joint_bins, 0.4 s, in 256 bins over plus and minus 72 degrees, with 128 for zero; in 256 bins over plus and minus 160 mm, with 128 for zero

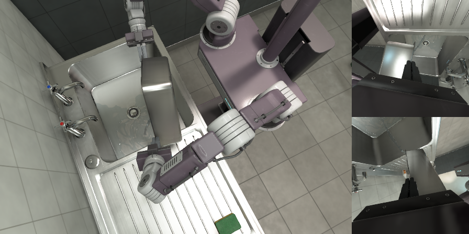R joints 44 49 109 55 79 23, 386 -206 222, 24 89 -38, -96 28 6, 2. L joints 8 50 70 34 82 55, 476 102 238, -22 -59 -78, 96 -28 -6, 2. Torso joints 811. Camera 473 276 1090, -12 -26 -96, -90 43 0

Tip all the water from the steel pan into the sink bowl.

128 130 125 126 131 135 0 127 133 117 126 137 137 0 128
